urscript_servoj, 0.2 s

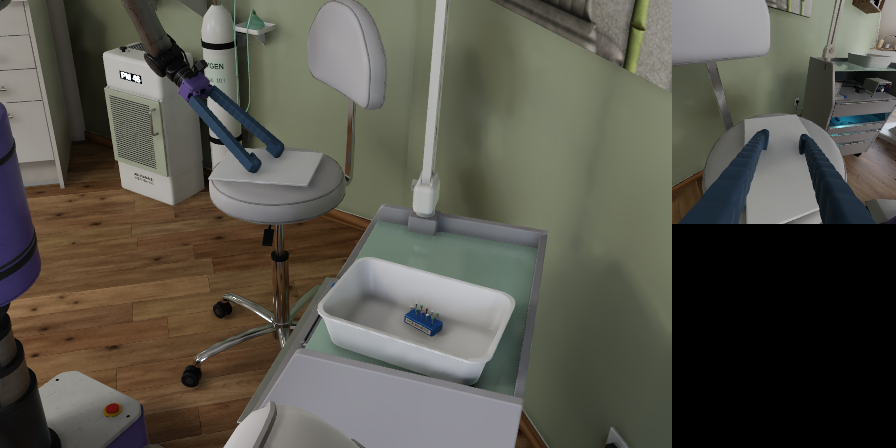R joints -14 83 65 -60 69 -29, 839 -137 724, -1 -84 -55, -100 5 -6, 80. Torso joints 244. Camera -655 -1233 1561, 75 43 -50, 51 -86 1
servoj([-0.2485, 1.4405, 1.1431, -1.0461, 1.2108, -0.5012])
rq_move(148)
set_torso([0.244])

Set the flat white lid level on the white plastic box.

servoj([-0.2650, 1.4172, 1.2363, -1.1038, 1.1584, -0.4579])
